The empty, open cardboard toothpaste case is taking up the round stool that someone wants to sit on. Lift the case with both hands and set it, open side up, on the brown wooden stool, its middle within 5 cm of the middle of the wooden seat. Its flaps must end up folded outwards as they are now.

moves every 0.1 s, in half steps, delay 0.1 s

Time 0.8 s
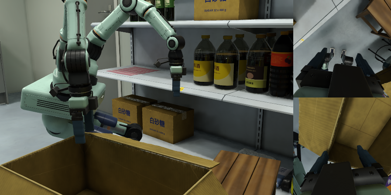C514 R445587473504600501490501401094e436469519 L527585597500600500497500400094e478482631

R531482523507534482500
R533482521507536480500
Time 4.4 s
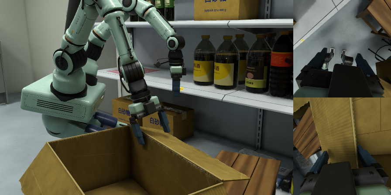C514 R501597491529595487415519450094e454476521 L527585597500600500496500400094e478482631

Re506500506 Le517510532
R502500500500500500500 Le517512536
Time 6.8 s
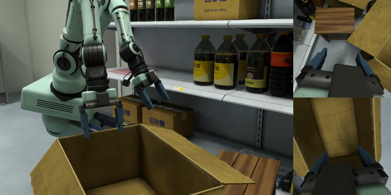C514 R459582461508598480408500461094e443469523 L504580534548583471437510423094e458480603

R394496433498504516500 L461494397493532472500e446524439
R398498437496504516500 L459496397493530472500
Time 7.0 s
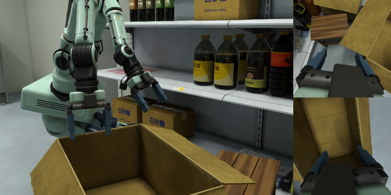C514 R447582454502598480408494462094e445472520 L500580523553577464430516431094e450482595

R410500444496502514500 L463498409495526476500
R425502454496502510500 L468500421495522480500
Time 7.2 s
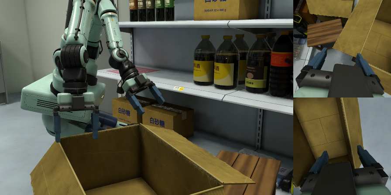C514 R441581451499598479408491463094e446473519 L498579517555573459426519435094e448483593

R445504466498502508500 L476502441498516486500
R463504475 L485502458498510492500
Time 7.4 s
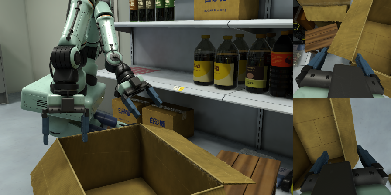C514 R435582447496598478408488463094e447475516 L495580511556570455424522440094e445486589

R480502487 L491500474
hold
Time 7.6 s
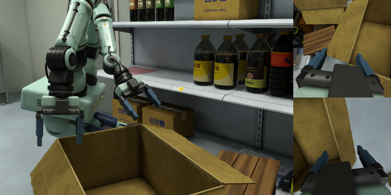C514 R432582445494597478408487464094e447477514 L494580507556568453422524442094e444488587

R496500498
hold
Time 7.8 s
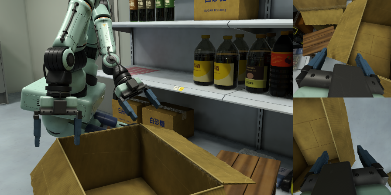C514 R431582444494597478408486464094e447477514 L494580506556568453422524442094e444488586

hold
hold
R498498500500496500500 L492498506500498500500
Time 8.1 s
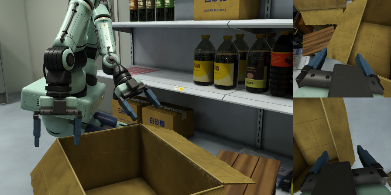C514 R431582444494597478408486464094e447477514 L494580506556568453422524442094e444488586

R496500498500494500500 L484500510500496498500
R494516496 L488516504
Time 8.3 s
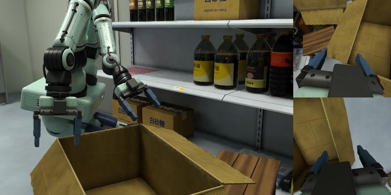C514 R431582444494597478408486463094e447477514 L493580507556568453423524441094e444488586

R496536494 L500536494500496500500
R494560492 L516560484
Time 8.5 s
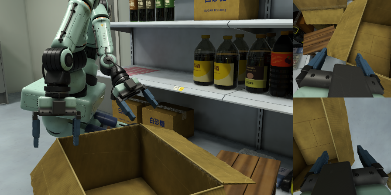C514 R430584444495597478409487461094e447479512 L492582507558568454424524440094e443489585

R492570488 L521570481
R486566488 L526566485
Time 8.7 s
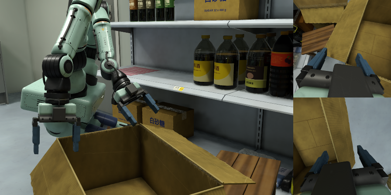C514 R430588443495597478409486461094e448480511 L493586506558568455424524440094e443491584

R484554486500500500491 L526554491500502500497
R480534489 L526536501
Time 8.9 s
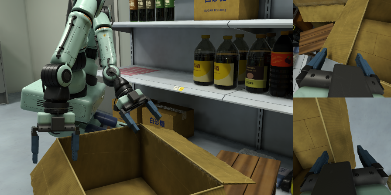C514 R429594442495597478409486461092e449484507 L495591505558568455424524440091e445496581

R478520489500500500491 L526520507500500500497
R478508491 L526510511e510506502
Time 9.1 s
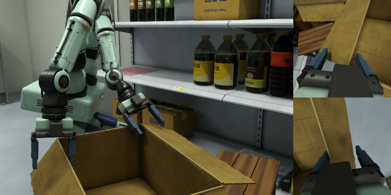C514 R427597441495598478409487461077e448487504 L498595505557568454423524440088e447500580

R478504491 L530502513e510502504
R476500489 L532502517e510502504
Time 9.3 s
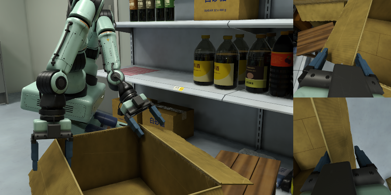C514 R427597441496598479409488461078e448488503 L498595504556568453423523441089e448500580

R476498487 L533500519
R476492487 L531494519
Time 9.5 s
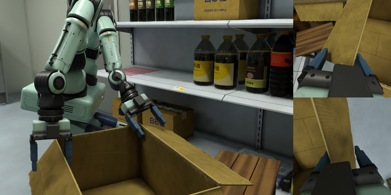C514 R427598441498598480409490460078e447488503 L499595504555569452422522442090e448500580

R476484487 L531486519502494494500
R476468487 L529470519
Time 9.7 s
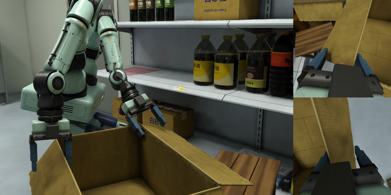C514 R427597441498598481409491460079e447488503 L499594504554569452421521442091e449500581

R476452485 L529456519
R478440485 L527446521
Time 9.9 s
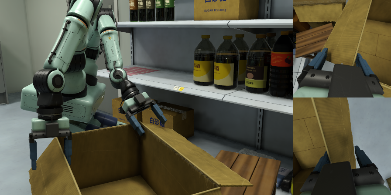C514 R426596441498598481409490460079e447487503 L499593504554569451421521442091e449499581

R478434483 L529440519
R478440483 L529446519
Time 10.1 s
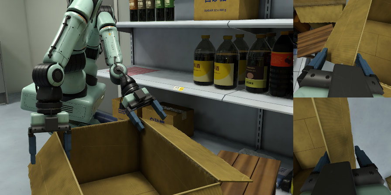C514 R426591441498598481409490460079e447485505 L499588505554569452421521442091e448496582

R478452483 L528456517
R478468485 L528472517
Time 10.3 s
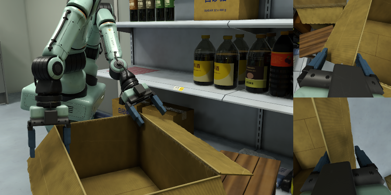C514 R426587441498598481409490460079e446482507 L499584505554569452421521442091e447493584

hold
R478488485
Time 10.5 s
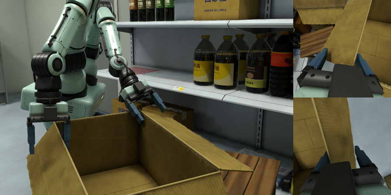C514 R426585441498598481409490460079e446481509 L499582505554569452421521442091e447492585

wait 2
R484490492 L537494525e500496502
R490488502492504506500 L545494533502494492500e504494506
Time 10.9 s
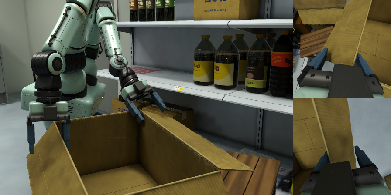C514 R426585441498598481409490460079e446481509 L499582504554569452421521442091e447492585

R501486518492506506500 L559490544502496492500e512488514
R509482530 L570488554
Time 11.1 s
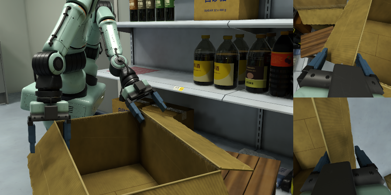C514 R427585442498598481409490460079e446480509 L500582505554569452421521442091e447491585

R523480543492506506500 L584486568502496492500
R538480555492506506500 L596484579502496492500
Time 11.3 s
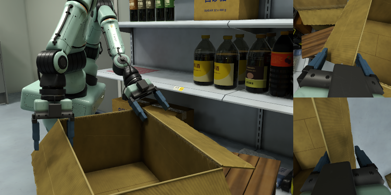C514 R430584447497598481408490461079e445476514 L503581509553569451420521444091e450489588

R554480565 L611482593
R566480570 L617482605502492492500
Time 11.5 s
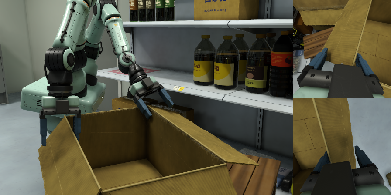C514 R435582453496598481408489462079e443472519 L509580514552569450419521445091e455487593

R578482570494500504500 L623484613502488492500
R590486565494496504500 L625486619502486492500
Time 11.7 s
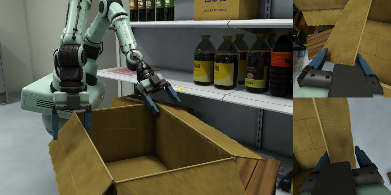C514 R440581458496598480408489462079e442470521 L514579519552570450419521445091e458486596

R600492559494492504500 L625490623502482490500e560494570
R606494553494490504500 L624492625502478490507
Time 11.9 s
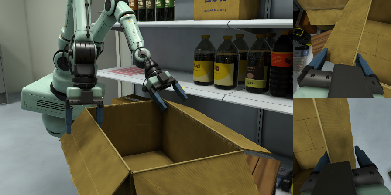C514 R448580465496598480408489461079e437466524 L522578527552570451420520444091e464485602

R609496547494488504500 L620494625502476490500
R613498541496486504500 L618496625502474492500
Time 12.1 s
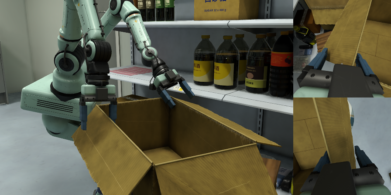C514 R461580472497598479410489457079e436466525 L532578537554570453422520441091e470485610

R617498537496484504500 L615496621504472492500
R619500533496484504500 L613496619504472492500
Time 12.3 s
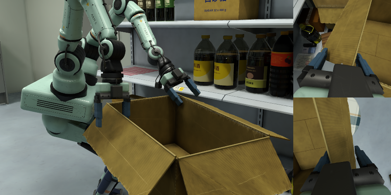C514 R469580476498598479412489454079e438466526 L537578543556570455424520438091e472485612

R617500531496484504500e579520526 L613494617504472490500e527508535
R619500533496486504500 L613496617504474490500e529512533
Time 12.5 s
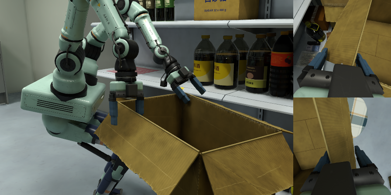C514 R483580481500598479415489448079e446468528 L546578553558570459429520433091e475485617

R617498535494486504500 L613494615504476490500e529514531
R617498537494488504500 L615494615504476490500e531520529
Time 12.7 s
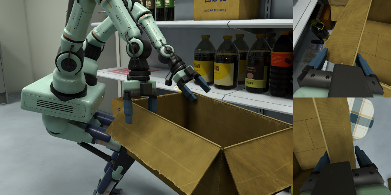C514 R491580484500598480417489445079e450469529 L552578558560570461431520430091e476486618

R613500541494490504500 L617496615504478490500e533524529
R611504545494492504500 L619500615504482490500
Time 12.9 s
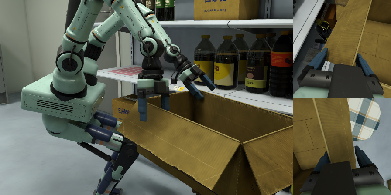C514 R502580488501598479420489442079e456471532 L559578565562570464435520427091e478487620

R599518547 L617514611504484490500
R585534546494498502500 L609530603
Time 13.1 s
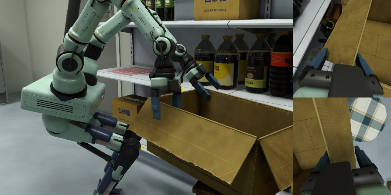C514 R512580493502598480421489439079e462474535 L568578572563570466437520425091e481489622

R559554532 L590550585
R534564517 L570560568
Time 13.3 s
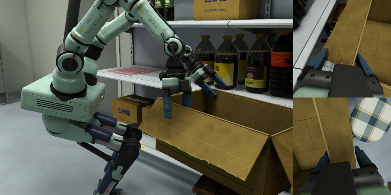C514 R523583500502598480422489438079e471480539 L577581580564570467438520424091e487496626

R512564500 L545560551
R496556488 L531550539
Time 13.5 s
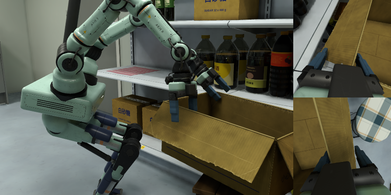C514 R527589503503598479423489438079e475483541 L581587583564569467439521424091e491502629

R489542482 L523536533
R485528478 L521524529
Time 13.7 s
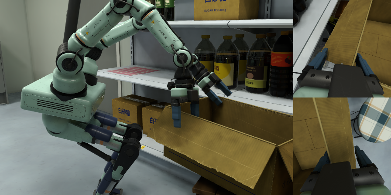C514 R528593504503598479423489438079e476485541 L582591584564569467439521424091e492503630

R485518478 L521514529
R483512478 L519510529
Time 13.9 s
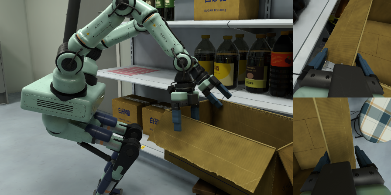C514 R528596504503598480423489438079e478486541 L582593584565568467439521424091e493506632

L519506529506492496500
hold
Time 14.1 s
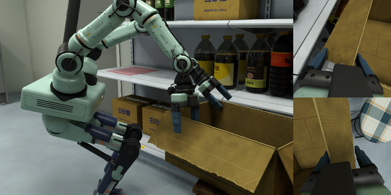C514 R528597504503598480422490438079e478487541 L582595584565568467439521424091e494507632

hold
L517498530
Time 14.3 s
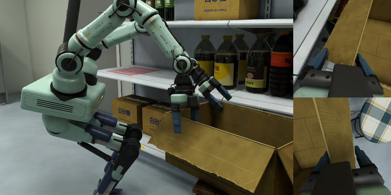C514 R528597504503598480422490438079e478487541 L582595584565568467439521424091e494507632

R485500476494502506500
hold
hold
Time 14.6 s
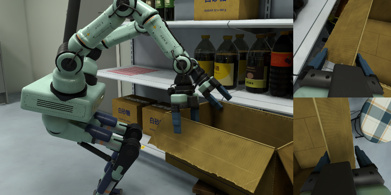C514 R528597504503598480422490438079e478487541 L582595584565568467439521424091e494507632

hold
R492500484494502504516 L511498524506492496510
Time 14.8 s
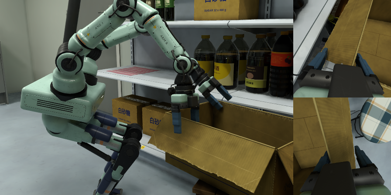C514 R528597504503598480423490438079e478487541 L582595584565569467439521424091e494507632

R500498490 L500496516
R506494498 L488492506
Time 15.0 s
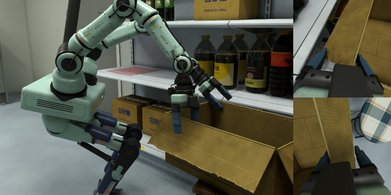C514 R528597504503598480423490438078e478487541 L582595584565568468439522424094e494507632

R512486504494502504500 L478486499
R510470510 L474470497
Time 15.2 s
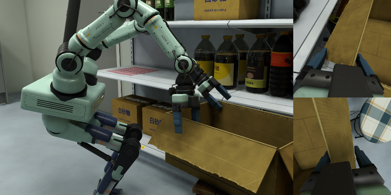C514 R528597504502598479422488438076e479488541 L581594584566568470441523423094e493506631

R510452516 L470454497500498498500
R501432518 L468432509e466434507
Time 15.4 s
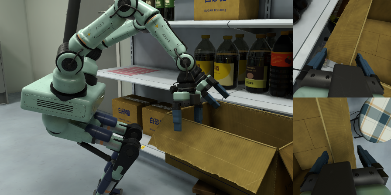C514 R530594505501597478422487439094e479488543 L579592584567568471442524422094e492503631

R493416522 L460416517
R475406527 L447406524
